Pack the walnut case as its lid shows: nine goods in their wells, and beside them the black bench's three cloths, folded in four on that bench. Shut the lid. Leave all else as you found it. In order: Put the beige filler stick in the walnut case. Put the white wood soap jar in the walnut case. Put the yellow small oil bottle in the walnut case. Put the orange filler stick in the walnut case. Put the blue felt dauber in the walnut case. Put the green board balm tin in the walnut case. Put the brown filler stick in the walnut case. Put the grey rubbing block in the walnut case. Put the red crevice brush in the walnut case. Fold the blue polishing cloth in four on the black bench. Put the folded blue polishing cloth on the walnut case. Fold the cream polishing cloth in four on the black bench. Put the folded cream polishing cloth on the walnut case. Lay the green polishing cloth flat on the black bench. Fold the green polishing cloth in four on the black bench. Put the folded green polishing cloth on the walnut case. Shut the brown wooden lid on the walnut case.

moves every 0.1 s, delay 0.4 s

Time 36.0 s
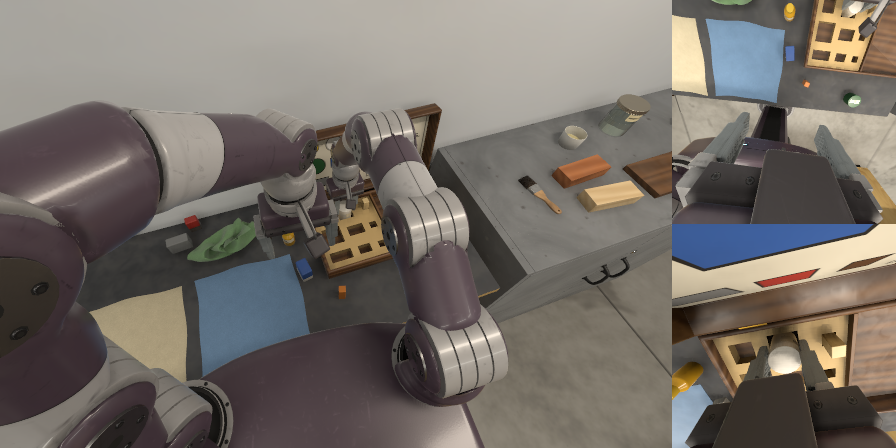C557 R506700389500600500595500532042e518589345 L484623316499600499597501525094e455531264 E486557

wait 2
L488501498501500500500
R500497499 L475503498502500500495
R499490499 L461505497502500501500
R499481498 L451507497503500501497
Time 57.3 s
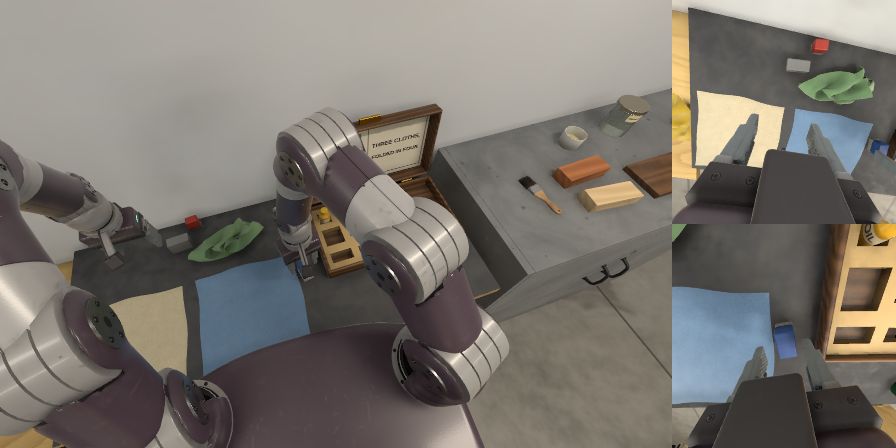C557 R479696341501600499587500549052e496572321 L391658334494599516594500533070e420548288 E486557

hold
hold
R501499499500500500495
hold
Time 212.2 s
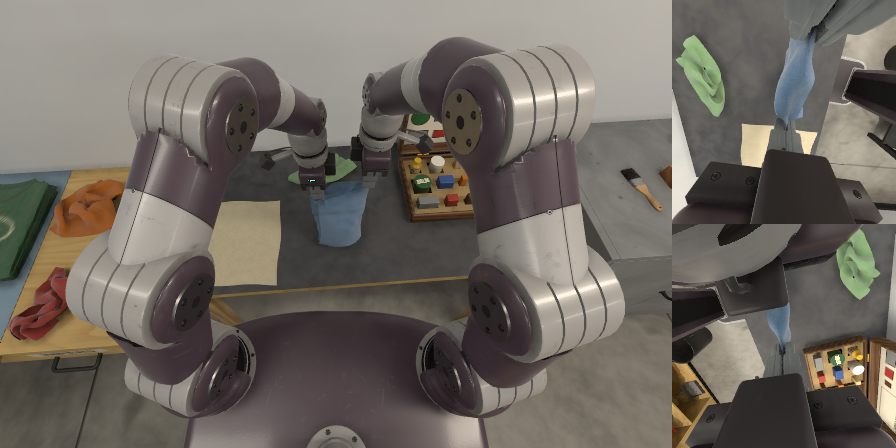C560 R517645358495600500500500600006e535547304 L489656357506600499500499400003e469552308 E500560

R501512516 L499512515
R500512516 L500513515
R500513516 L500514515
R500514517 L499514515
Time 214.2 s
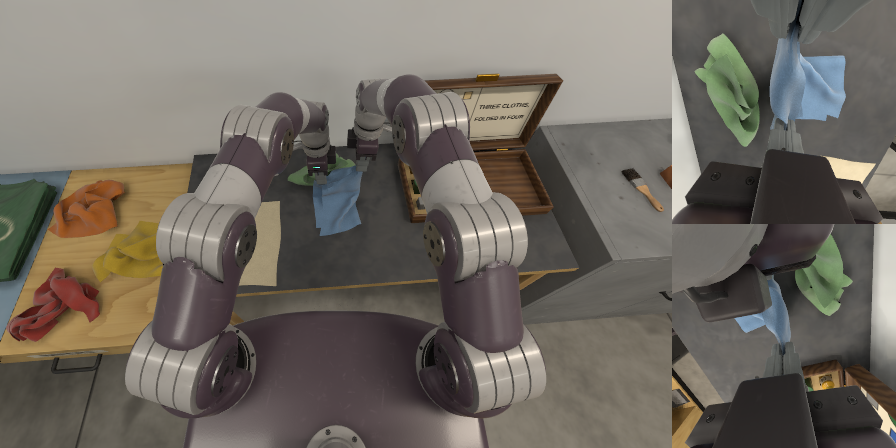C560 R517674391495600499500501600006e532580332 L489684388506600500500500400003e472586332 E500560

R500485487 L500485488
R500479481 L499479483
R500477478 L499477481
R500476478 L500476481
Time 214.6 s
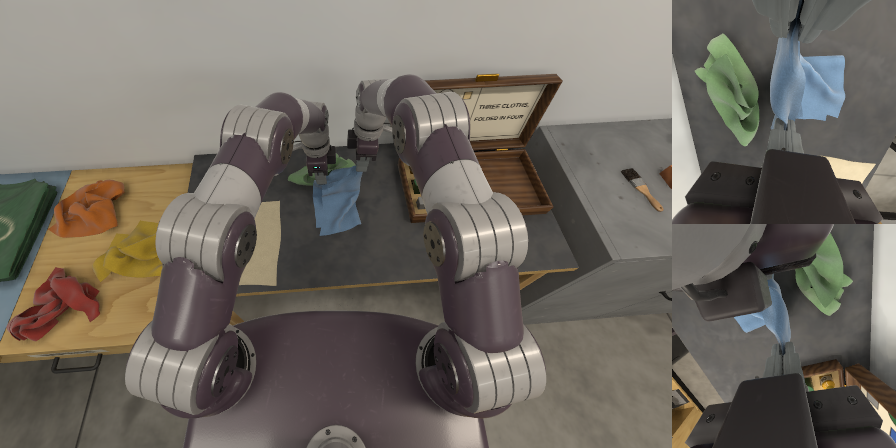C560 R517674391495600500500500600006e532580332 L489684388506600500500500400003e472586333 E500560

R500477479 L500477481
R500478479 L500477482
R500477479 L500477482
R500478477 L500478480
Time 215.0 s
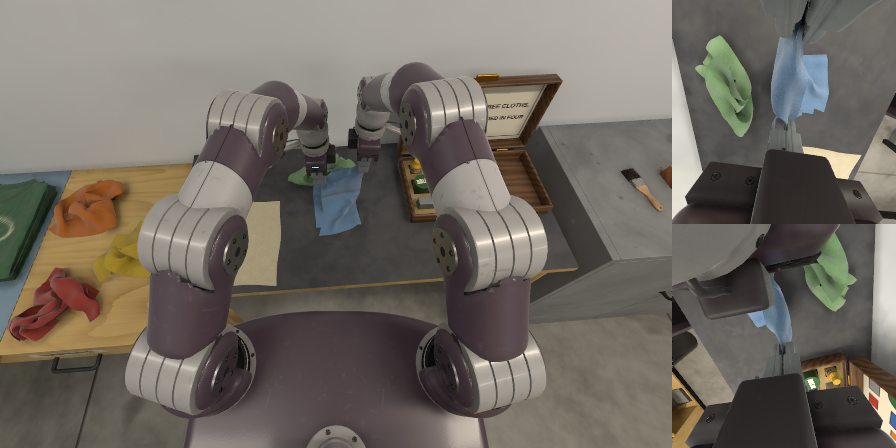C560 R517665384495600501500499600006e533570327 L489675381506600501500501400003e471576328 E500560

R500479476 L500478478
R500480474 L500479476
R500481473 L500481474
R500482472 L500482474
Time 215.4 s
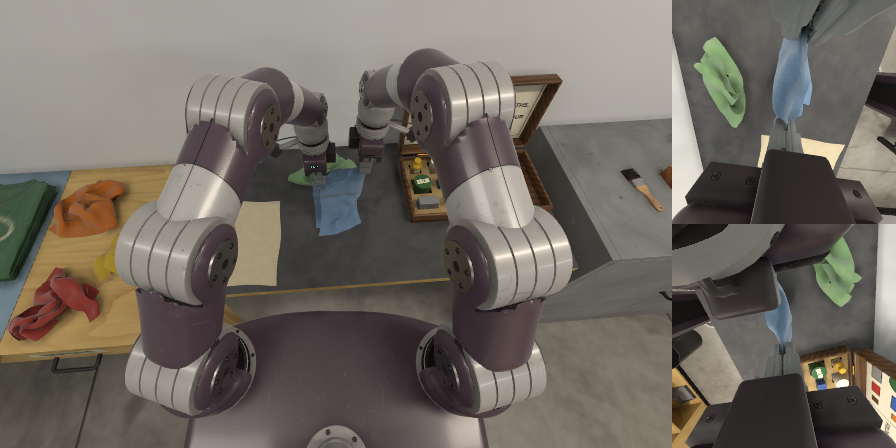C560 R517656375495600500500500600006e534560319 L489665374505600500500500400003e471566322 E500560

R500483472 L500482474
R500484471 L500483473
R500485471 L500484473
R500489472 L500488473
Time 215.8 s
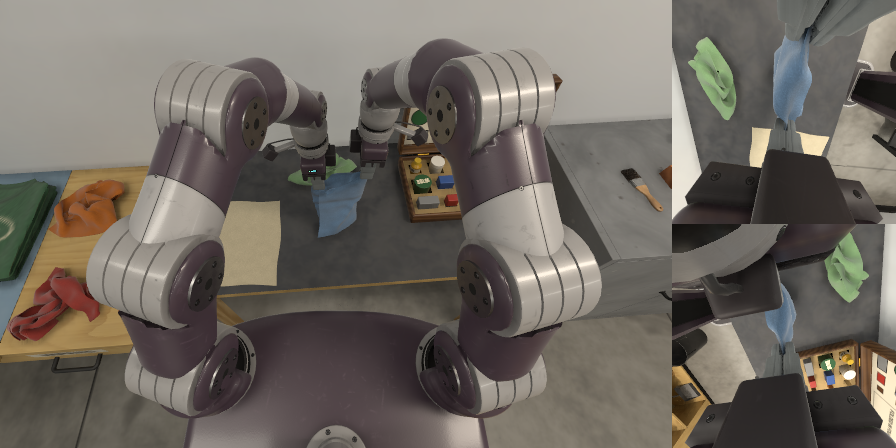C560 R517648365495600501500499600006e535551310 L489657364505600501500501400003e470556313 E500560

R500493474 L500493474
R500497475 L500498475
R500500474 L500500475
R500501474 L500500475
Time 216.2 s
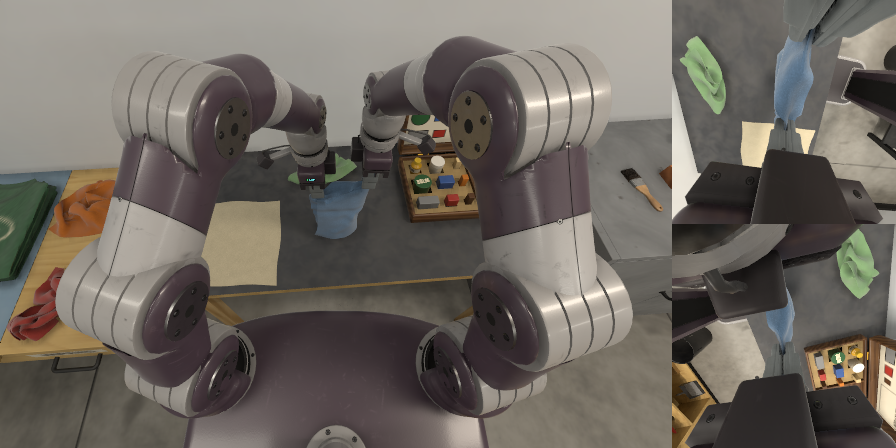C560 R517641352495600501500499600006e537543297 L489650351505600501500501400003e468547301 E500560

R500501475500500500500 L500500475
R500501474 L500501474
R499503476 L500503477
R499508487e499497499 L500508486
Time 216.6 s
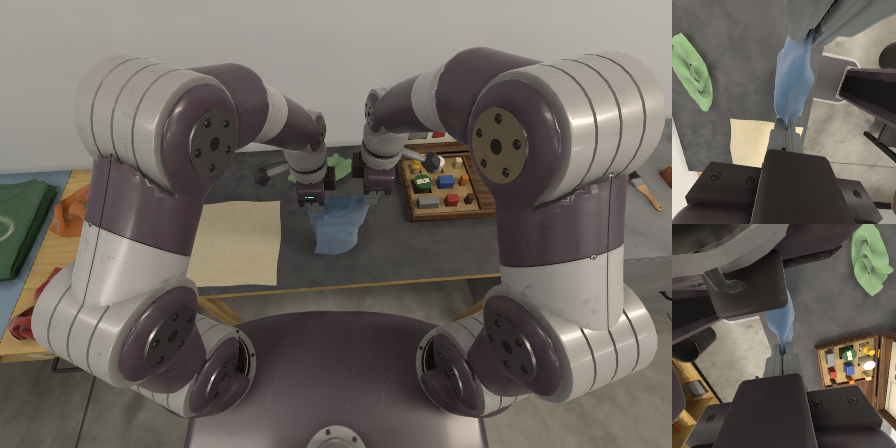C560 R517641341495600500500500600006e538539289 L489650341505600500500500400003e467544294 E500560

R500512499e496502510 L500512498
R500514509e495506516 L500514509
R500514514e495508517 L499514513
R500513516e495509519 L500513514
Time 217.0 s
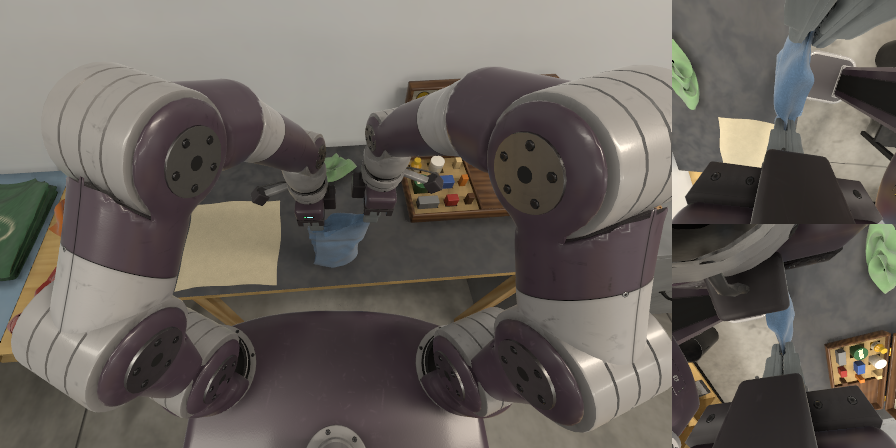C560 R517642333495600501500499600006e539538284 L489651333505600500500500400003e466542291 E500560

R500513516e495510519 L500513514
R500514517e495511520 L500514515
R500516518e495512522 L500516516
R500517519 L500516516
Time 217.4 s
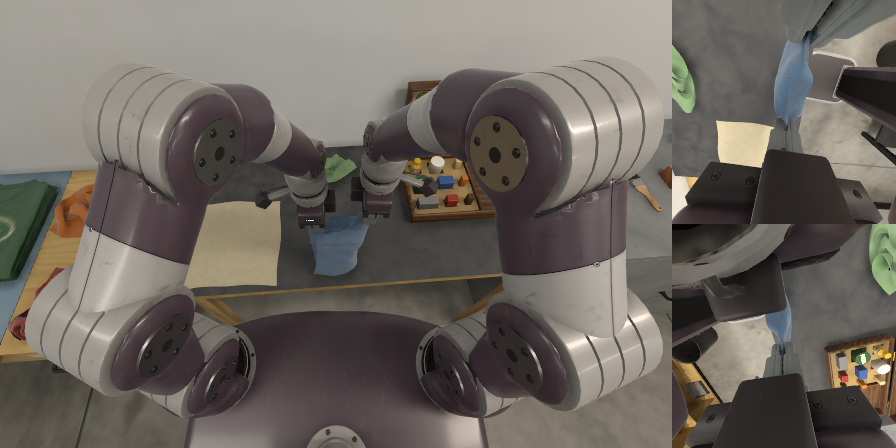C560 R517649337495600500500500600006e537540289 L489657336505600499500499400003e468545295 E500560

R500517519 L500516516
R500516519 L500516516
R500516519 L500516516
R500517518 L499516516
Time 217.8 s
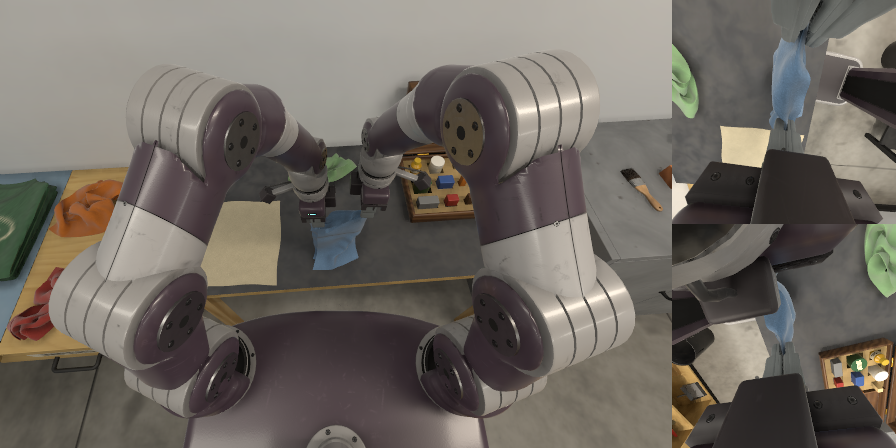C560 R517655345495600500500500600006e535545299 L489664343505600499500499400003e470551303 E500560

R500517518 L499517516
R500517519 L500517517
R500517519 L500516517
R500516519 L500516516
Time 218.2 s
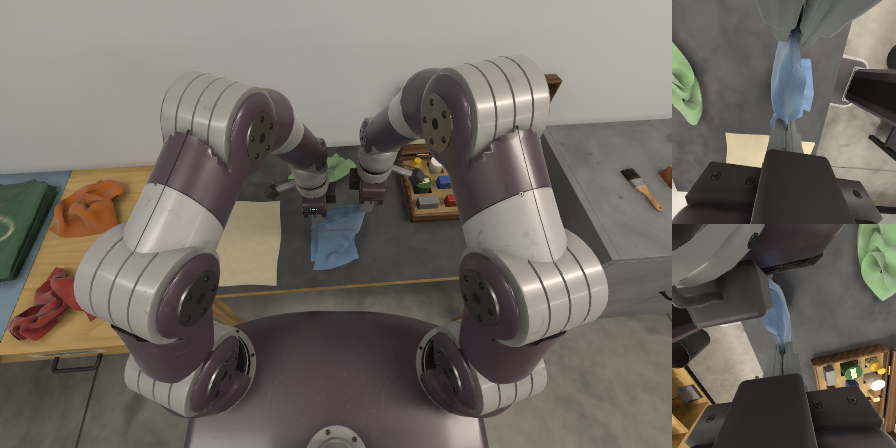C560 R517664354495600500500500600006e533553310 L489672351505600499500499400003e472559312 E500560

R500516519 L500516515
R500516519 L500515515
R500516518 L500514515
R500516518502500500500 L500512515502500500500
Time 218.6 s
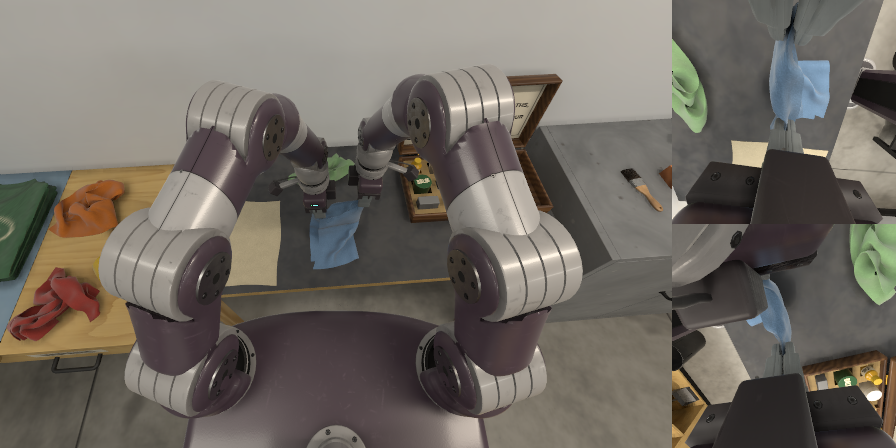C560 R517671362495600500500500600006e532559316 L489679358505600499500499400003e472565317 E500560

R500516518503500500500 L499511514503500500500
R500515517 L500511513
R500515517502500500500 L500511513502500500500
R500515518503500500500 L500511513502500500500
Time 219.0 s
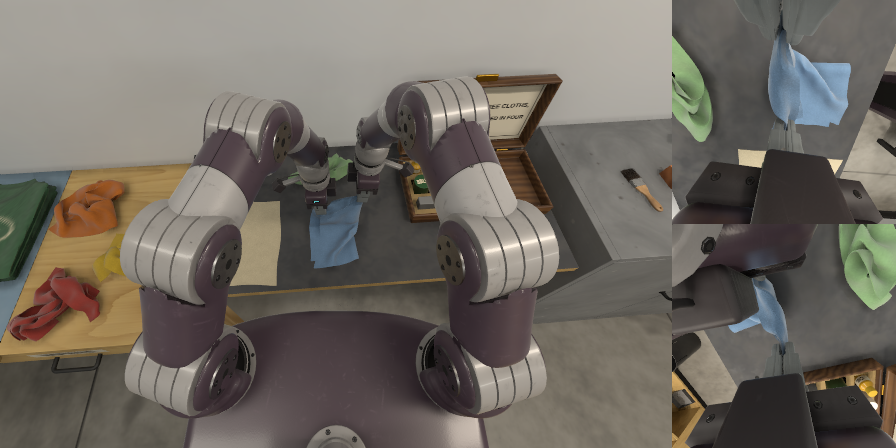C560 R517679370495600500500500600006e531568323 L489686365505600500500500400003e473573323 E500560

R500515518503500500500 L500511513502500500500
R500516517 L500511513502500500500
R500516517502500500500 L500511513503500500500
R500515518503500500500 L499511513
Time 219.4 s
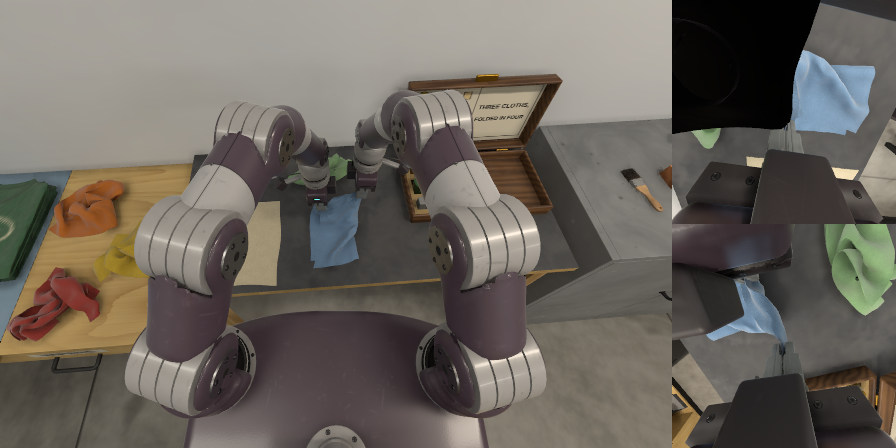C560 R517686378495600502500498600006e531577329 L489691371505600502500502400003e473579327 E500560

R500515518503500500500 L499510513502500500500
R500513517503500500500 L500509513503500500500
R501511515504500500500 L500508512503500500500
R501510514504500500500 L499507512504500500500
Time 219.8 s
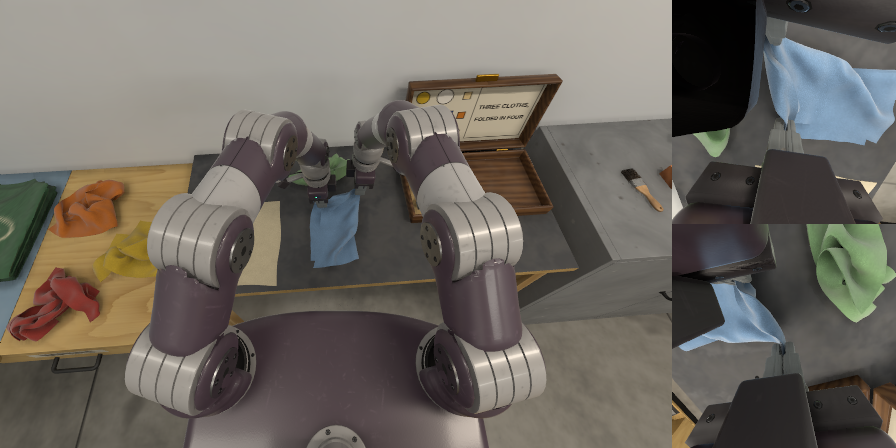C560 R517694387495600505500495600006e531588334 L489697378505600505500505400003e473587330 E500560

R500510514504501500500 L499506513504500500500
R500509514504501500500 L499506513504500500500
R500509514504500500500 L499506513504500500500
R500509514504500500500 L500505513504500500500
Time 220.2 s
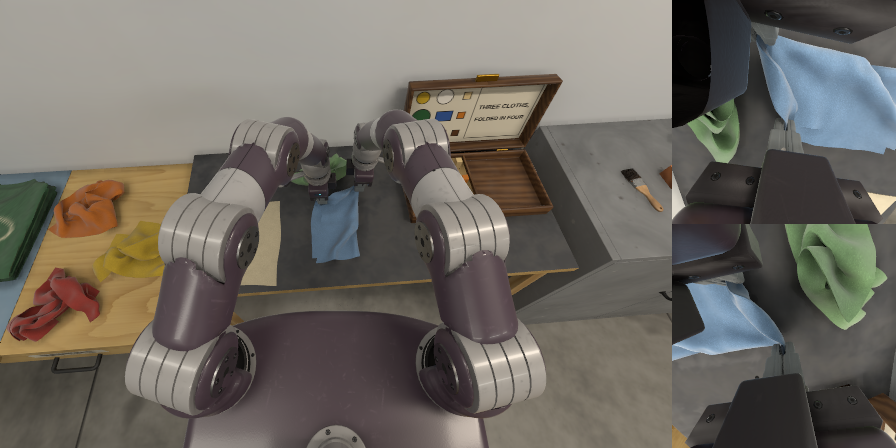C560 R517700394495599509499491600006e531597336 L489701384505599509500509400003e473593332 E500560

R501508512504500499500 L500504511503500500500
R501504507 L500502505
hold
hold
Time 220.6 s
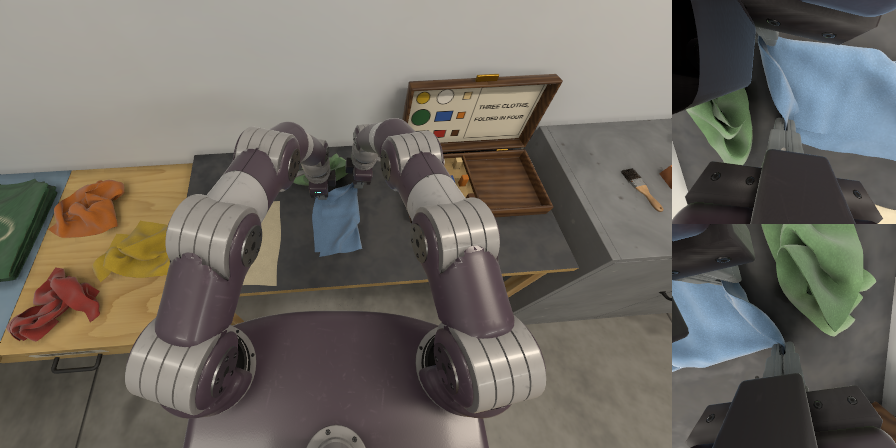C560 R517704400495599513500487599006e531603338 L489704390506599513500513401003e473597334 E500560

L499499498
R500498499 L499498498
R500491496499500500500 L500494497499500500500
R501483493498500500500 L500488494497500501500
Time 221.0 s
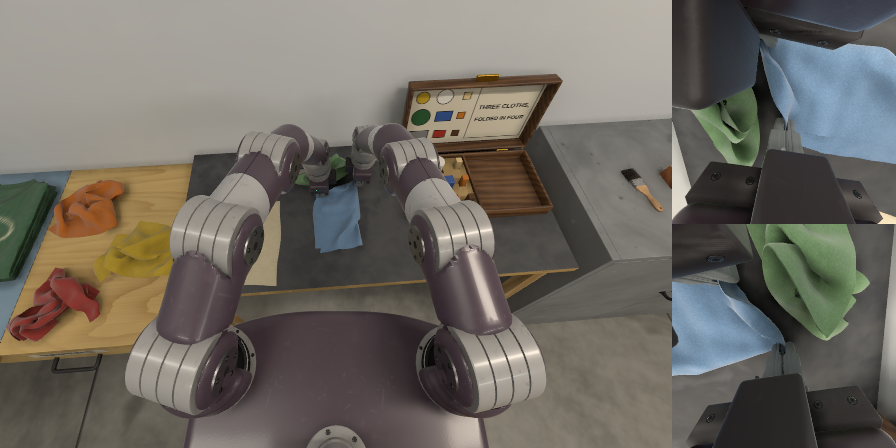C560 R517706402495599515500485599006e531607338 L489705392506599515500515401003e473600334 E500560

R501479490497500500500 L500485492497500501500
R501478487496500499500 L500484491497500500500
R501480484496500499500 L500486489496500500500
R500482482496500499500 L499488488496500500500
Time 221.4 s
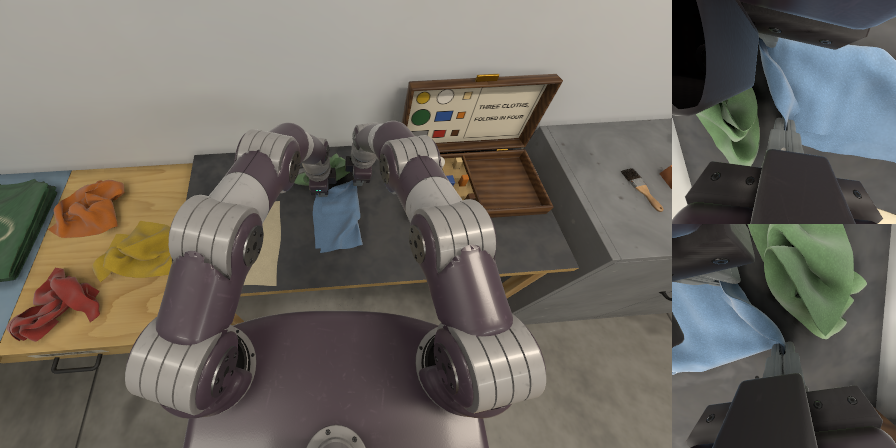C560 R517704401495599515500485599006e531606338 L489704391505599514500514401003e473599334 E500560

R500484480496500500500 L500489486496500501500
R500485478496500500500 L500490485496500501500
R500488477496500500500 L500492484497500500500
R500491476496500499500 L500494483497500500500
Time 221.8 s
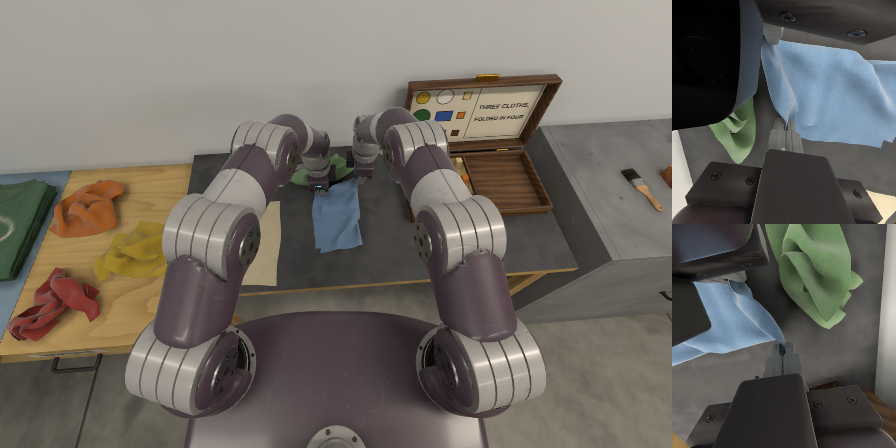C560 R517696397496599510500490600006e531596337 L489698388505599509500509400003e473593333 E500560

R500493475496500499500 L500495483497500500500
R499495474496500500500 L500496483497500500500
R499497475 L500498483497500501500
R500500475498500500500 L500500483
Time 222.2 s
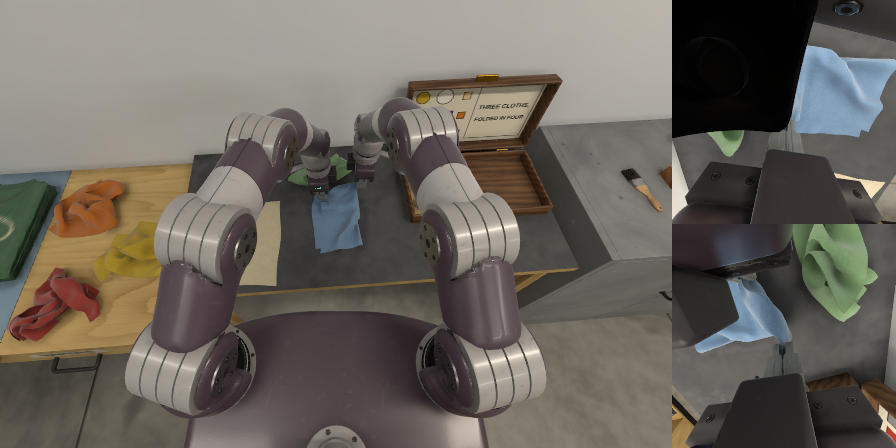C560 R517690388496600505500495600006e531587334 L489694382505600504500504400003e473588331 E500560

R501501476 L500501483
R500503476 L500501483
R500505476500500499500 L500503484
R500507477 L500505485
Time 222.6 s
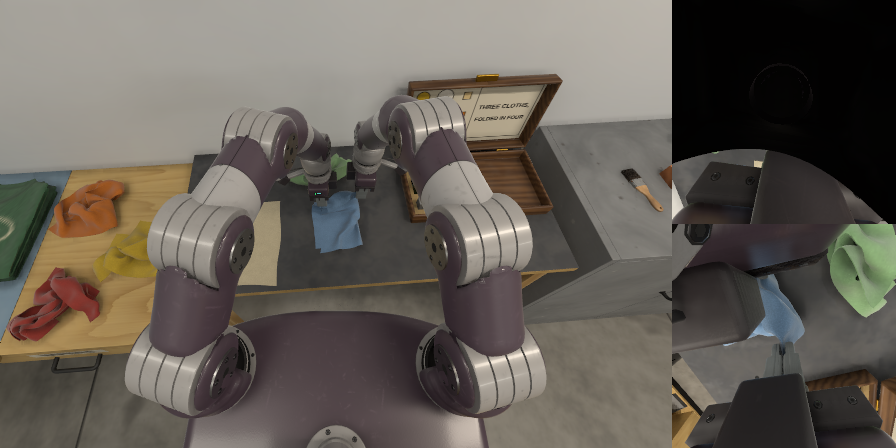C560 R517689378496600501500499600006e531581330 L489693375504600500500500400003e474584329 E500560

R500509479 L500507484
R500512480 L500507486
R500514482 L500509487
R500516484 L500511488
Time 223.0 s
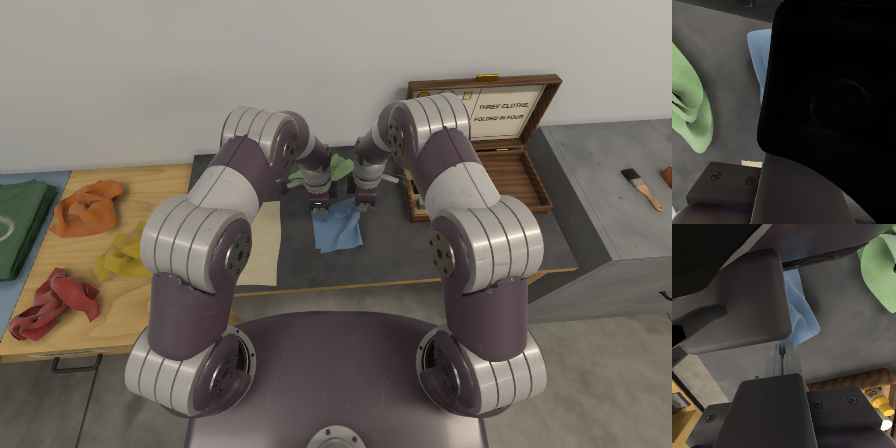C560 R517691368497600501500499600006e530577327 L489695368504600500500500400003e474582327 E500560

R500518486 L500512490
R499519489 L500513491
R499518492 L500512494500500501500
R500515493 L500510495
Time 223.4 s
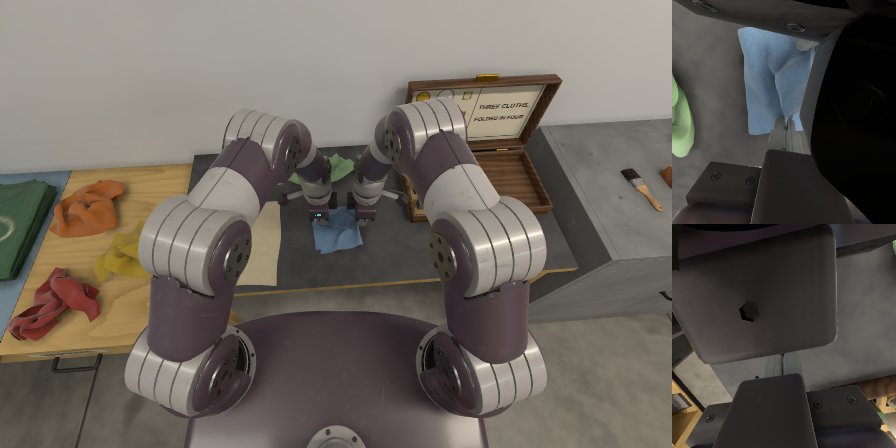C560 R517697360497600501500499600006e529577326 L489699362504600500500500400003e475582326 E500560

R501508496
R501502498500500499500 L500501498
R500499499
R499499499500500500500
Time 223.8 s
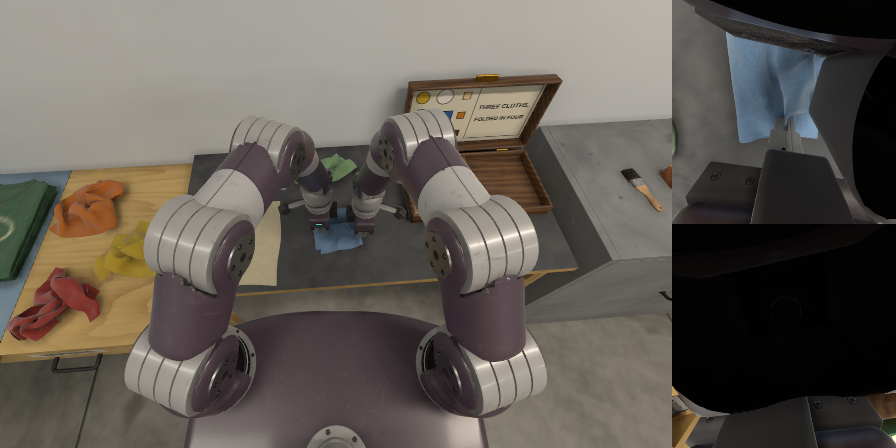C560 R517705356498600500500500600006e528583327 L490704359503600500500500400003e476586327 E500560

hold
hold
R500501499500498500500 L500501499500498500500
R500503498500496500503 L500502497500497500515
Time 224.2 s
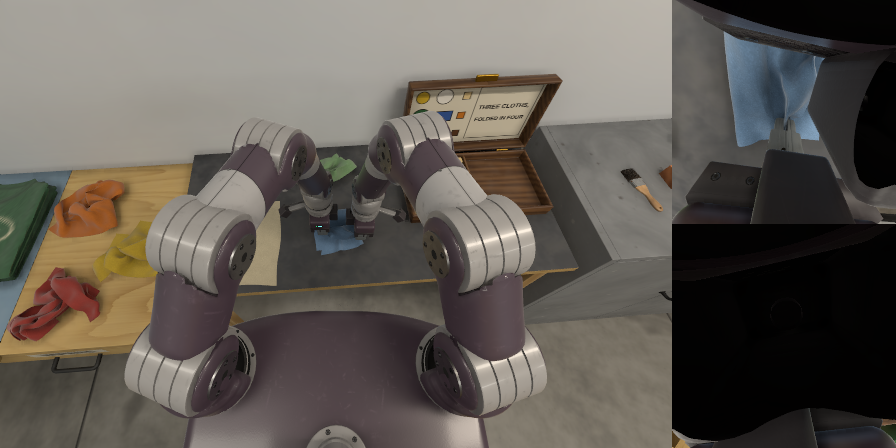C560 R517706355498600500500500600006e527584328 L490705359503600500500500400003e477587327 E500560

L500502495500498500509
R500500497500499500508 L500501494500499500514
R500500496 L501500494
R500500496500500500506 L501499494500500500512
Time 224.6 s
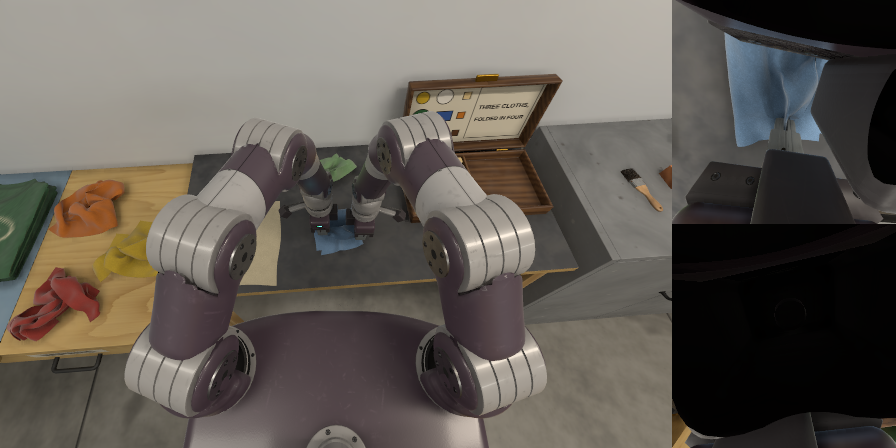C560 R517707355498600500498500600008e527584328 L490706359503600500502500400003e477587327 E500560

R500499496 L500499493
R500499496500500500505 L500499493500500500512
R500499496 L501499493
R501499496500500500504 L501499493500500500506
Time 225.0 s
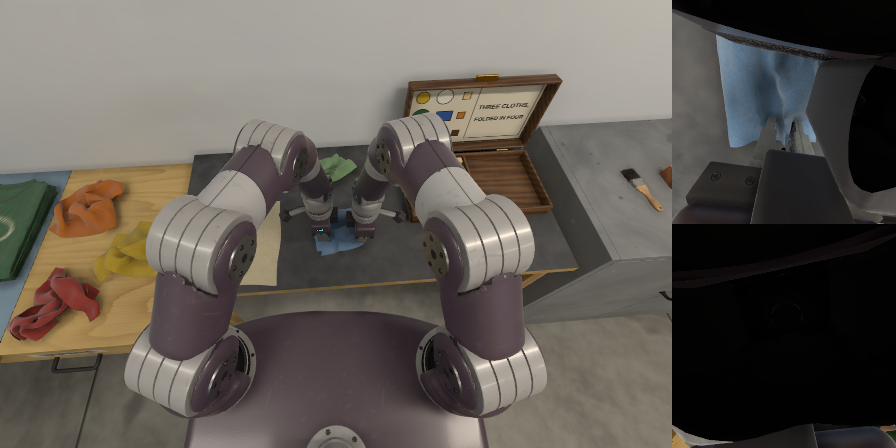C560 R517707354498600500496500600022e527585328 L490706357503600500504500400034e477587326 E500560

R501496497 L500497493
R500494498 L500494495500499500497
R500491500500499500500 L500491498
R500489503500498500503 L500489503500498500497
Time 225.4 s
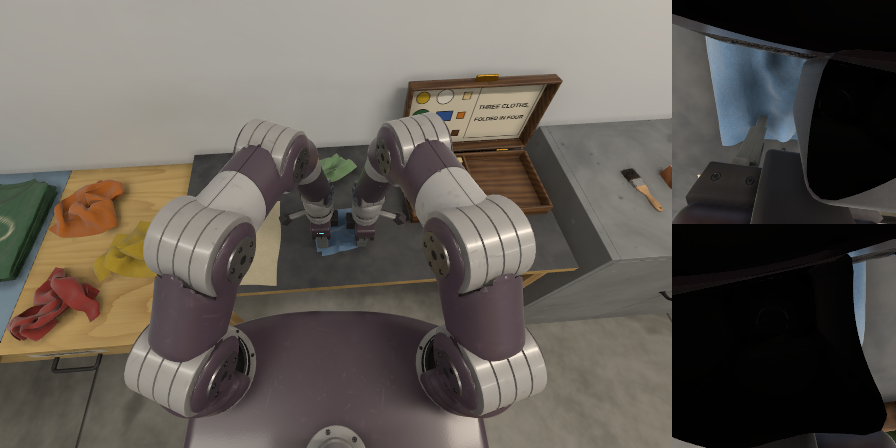C560 R518707353498600500496500600031e527584327 L490706354503600500504500400053e478586325 E500560

R500489513500498500500 L499489511
R499492522500498500503 L498492517500498500495
R499492528500498500500 L498492522500497500500
R499492529501497500500 L498492524500497500497
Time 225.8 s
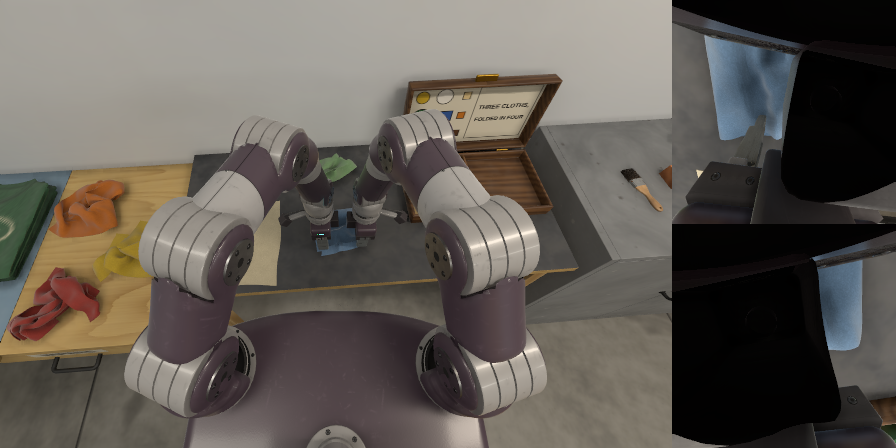C560 R518704354498600500495500600034e527582326 L490703353503600500505500400048e478583324 E500560

R499492525 L498493521500498500500
R499493520500498500500 L499494515
R499496510 L499496507
R500498503501500500506 L500497502501499500500
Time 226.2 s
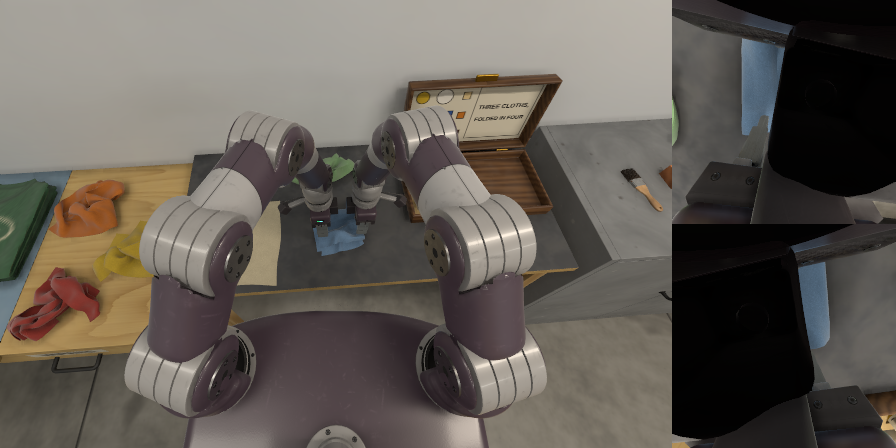C560 R517701363498600500492500600037e528582328 L489700361503600500509500400040e476583326 E500560

hold
L500499499
R500499499500500500497
hold
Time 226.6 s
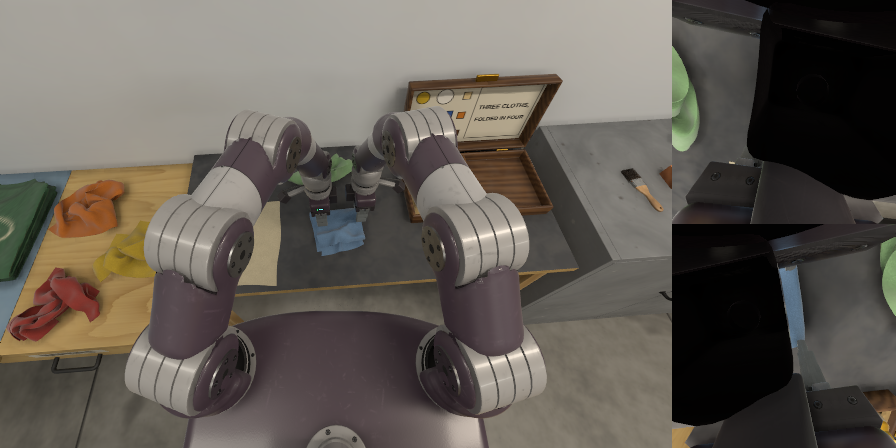C560 R517699370498600499489500599037e529584330 L489698367503600500510500401040e475584328 E500560

hold
hold
R496502504499500500496 L498502506499501499496
R492505510497501501494 L495506513497501498494
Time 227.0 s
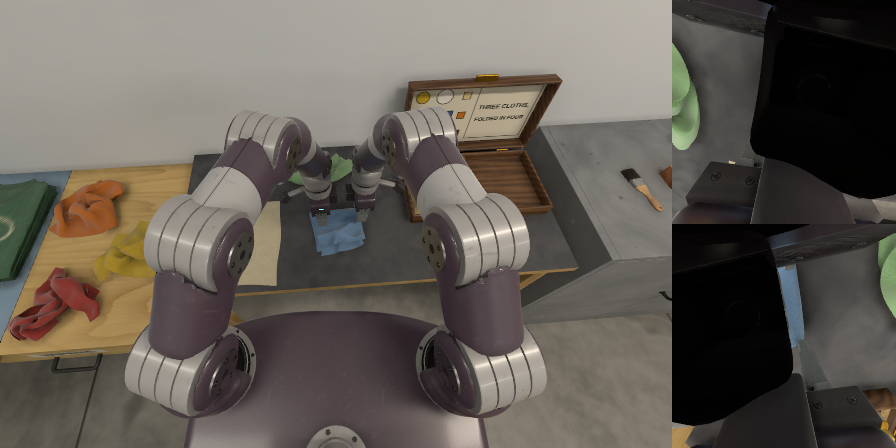C560 R517699371498600500490500599040e529584330 L489698367503600500511500401040e475584328 E500560

R490507513496501501500 L494509515497501498500
R491508512497501501500 L495510514497501498500
R495509506498500501500 L497509508
R499510501498500501500 L499509502
R500509499 L500507499500500500500
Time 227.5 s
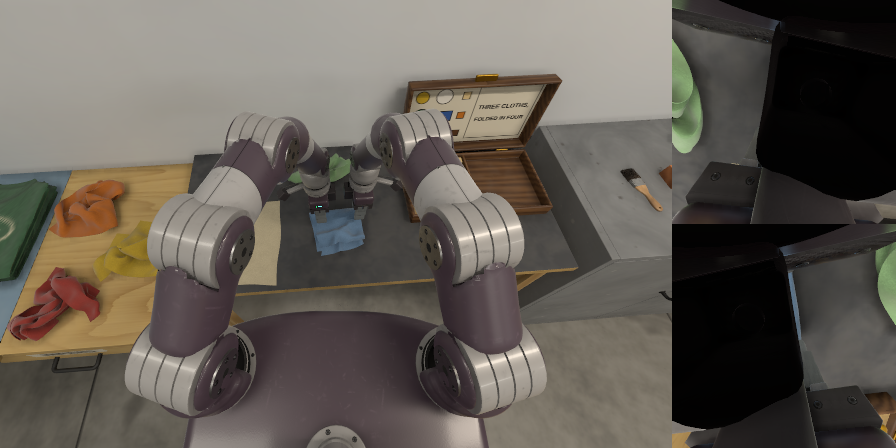C560 R515700373497600498490502599034e528588332 L488700370504600498510498401034e474587330 E500560

R500508499500500500500 L501506499
R500506500 L500506499
R500505500500500500500 L500506499
hold
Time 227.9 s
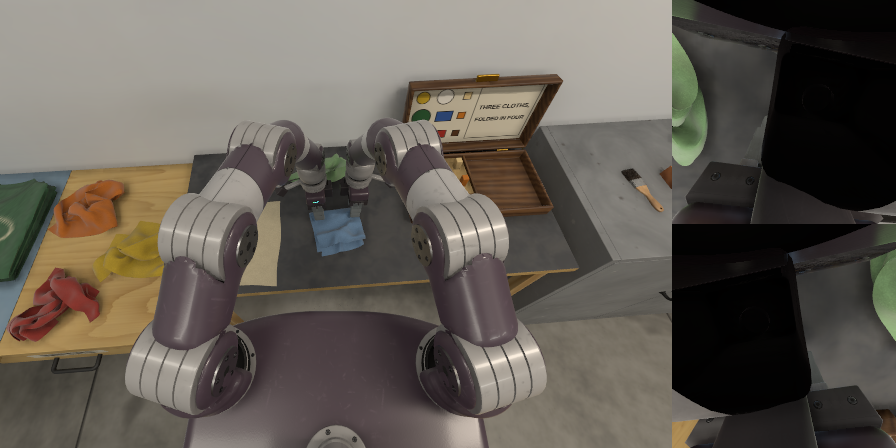C560 R513705376496600493491507599034e528596334 L487705374506600495509494401034e472595333 E500560

hold
hold
hold
R500501499502500500500 L500502499501500500500
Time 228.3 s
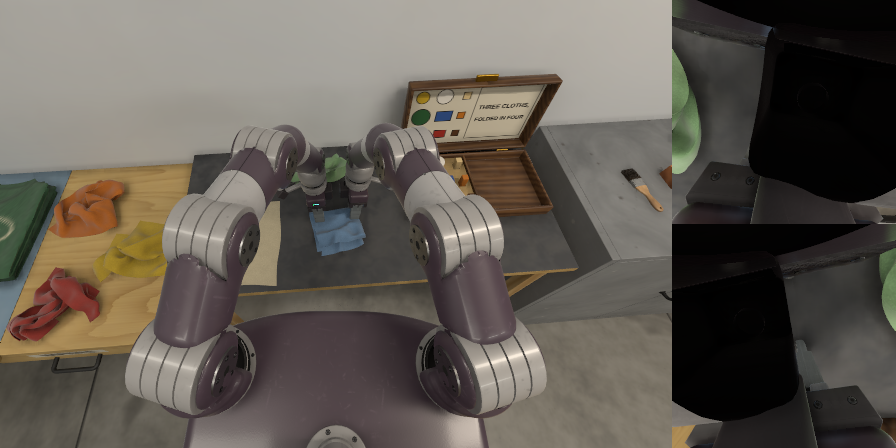C560 R513708376496600493491507599034e528598335 L487707374506600494509494401034e472596333 E500560

R500501499504500500494 L500502499503500500494
R500502499504500500500
R500502499
hold
hold
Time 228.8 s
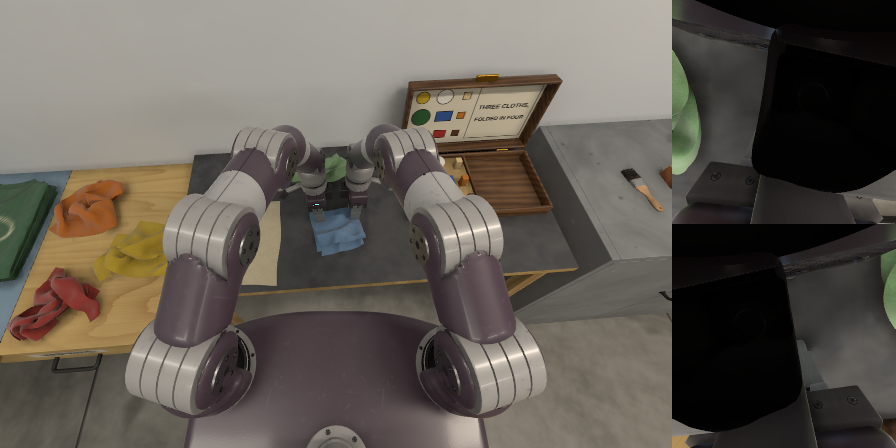C560 R513708377496600494491505599034e528598335 L487707374506600495509495401034e472596334 E500560

R500502499500500500494 L500502499501500500495
hold
hold
hold
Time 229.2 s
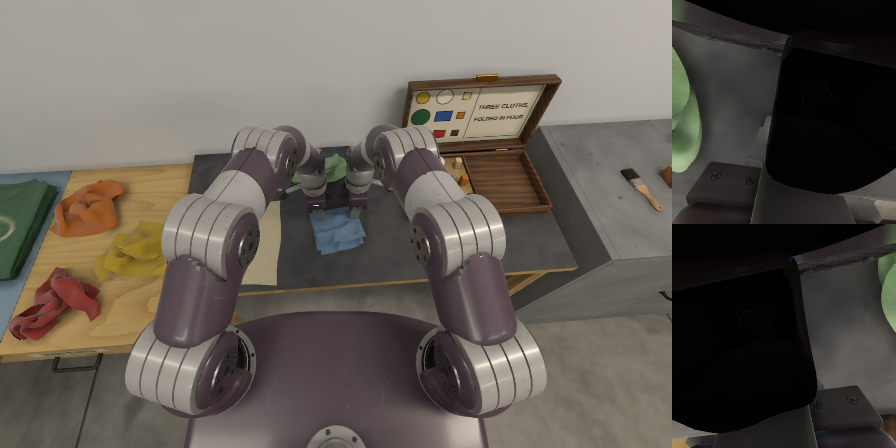C560 R513708377496600497491503600029e527597335 L487707375506600497509496400029e472596334 E500560

R500502500500500500495 L500503500500500500494
hold
hold
hold
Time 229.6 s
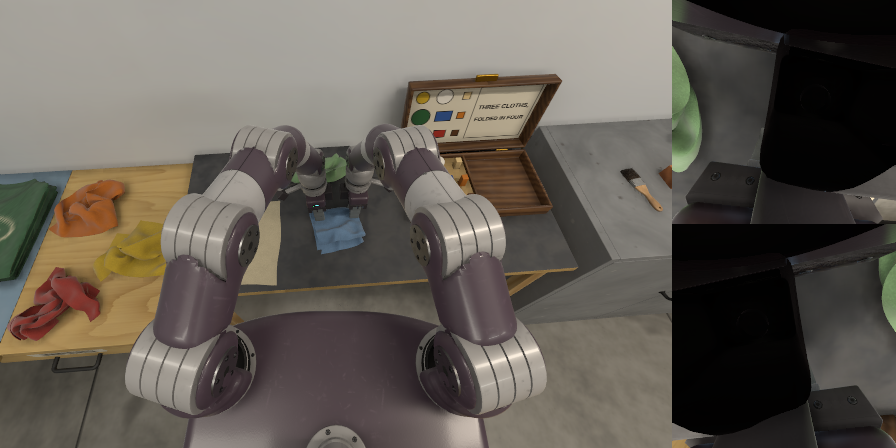C560 R513708377496600496491503600023e527597335 L487707375506600497509497400024e472596334 E500560

R500502500501500500495 L499503499501500500495
hold
R500502499
hold
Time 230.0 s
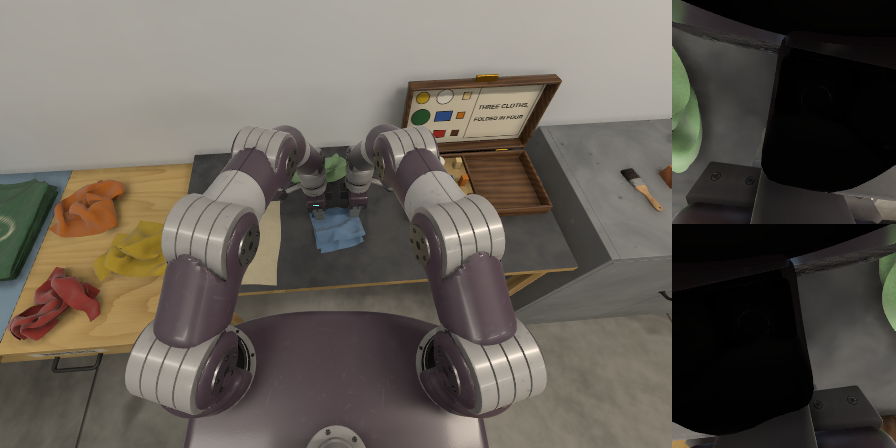C560 R513708377496600496491504599018e527597335 L487707375506600497509496400018e472596334 E500560

R500502499500500500495 L500503499500500501495
hold
L500503498
hold
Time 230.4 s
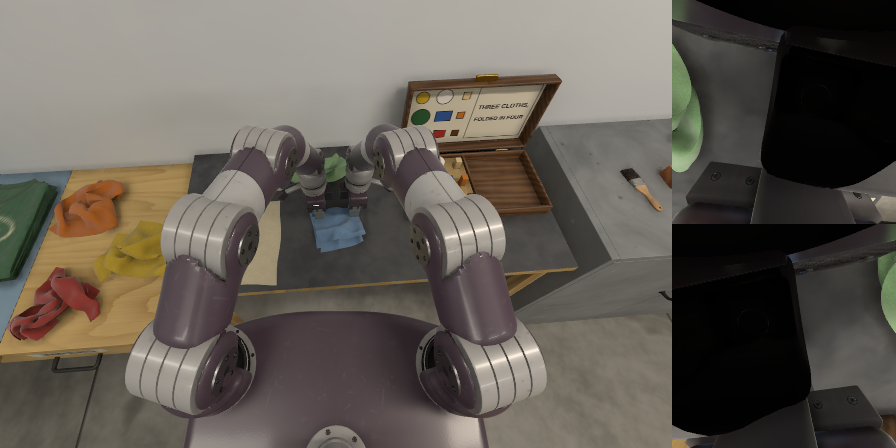C560 R513708377496600497491503600014e527597335 L487707375506600498509497400014e472596334 E500560

R500502499500500500497 L500503498500500500497
hold
hold
hold
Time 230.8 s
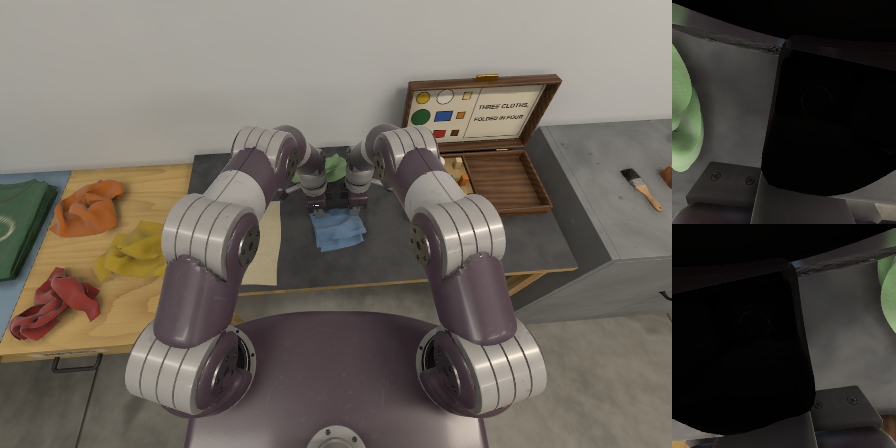C560 R513708377496600496491503600008e527597335 L487707375506600498509497400009e472596334 E500560

hold
R500502499501500500490
hold
R500502498500500500500
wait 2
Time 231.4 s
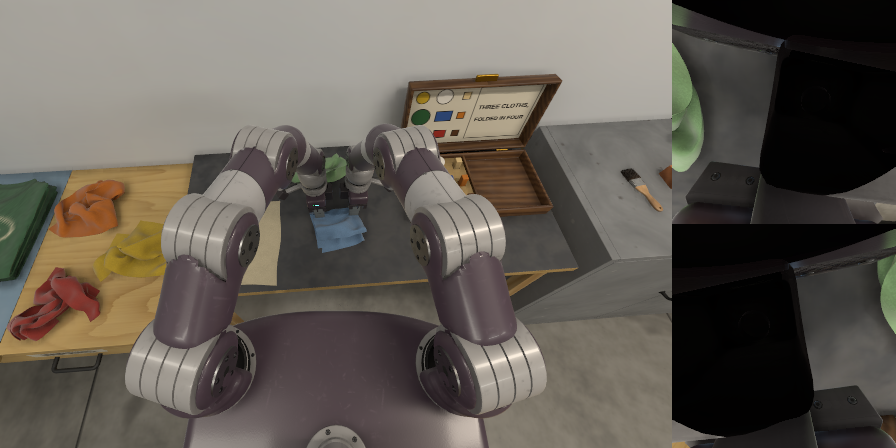C560 R513708377496600496491503600005e527597335 L487707375506600498509497400005e472596334 E500560

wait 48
R501495497501500500500 L500496496
R501488497501501500500 L500488495501500500500
R501483497502501500500 L501483496502501500495
R501481496502501500500 L501481496502501500500
R502478498502501500500 L502478498503501500500
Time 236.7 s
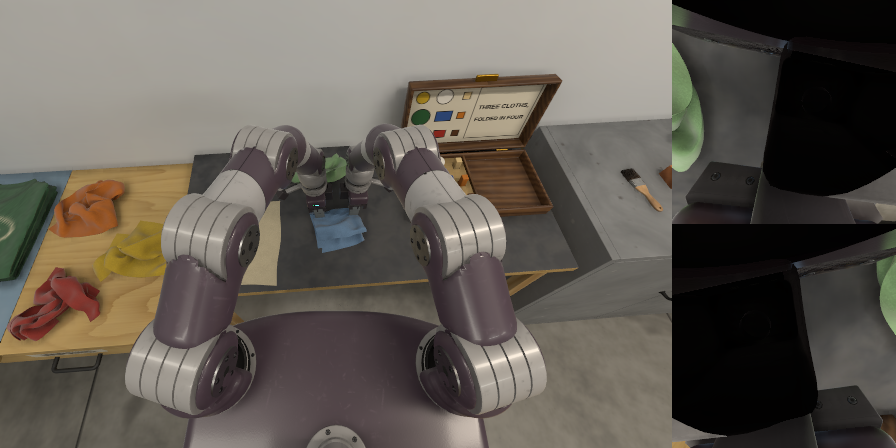C560 R513708377496600497491503600003e527597335 L487707375506600498509497400005e472596333 E500560

R504475499502500501500 L503475499503500500500
R505472500503499501500 L504472500502500500500
R505470501503500501500 L505470501502500500500
R505468502503500500500 L505468501503500500500
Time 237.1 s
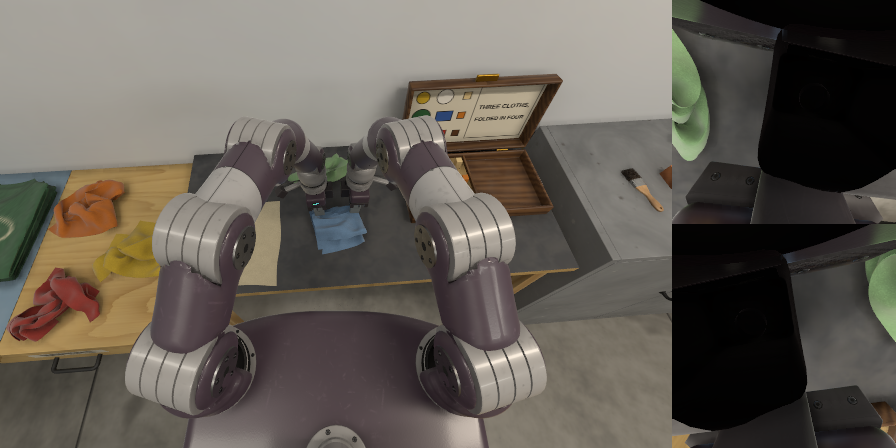C560 R513702375495600500492500600003e528590332 L487701373506600500508499400002e472589331 E500560

R505468501502500500500 L505469501503500500500
R507469502503500501500 L507469503503500500500
R509471505503499501500 L508470505503500500500
R511471509504500500500 L511471509504499500500
